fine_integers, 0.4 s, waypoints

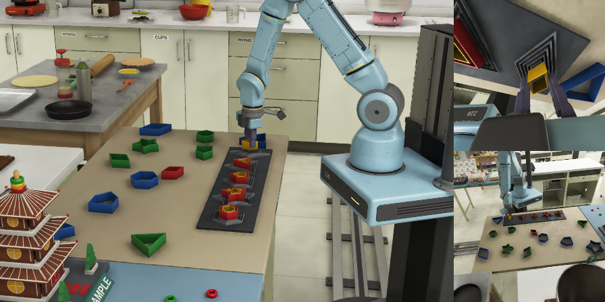R 349 -253 852, 0 0 -100, 15 -99 0, 27. Base. Camera 919 1495 1527, -25 -90 -36, -96 27 0
34894,-25281,85242,-31286,-2308,26,2670,0,0,0

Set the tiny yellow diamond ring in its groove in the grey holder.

34894,-25281,83442,-31288,-2458,9,2190,-3,-8,-4
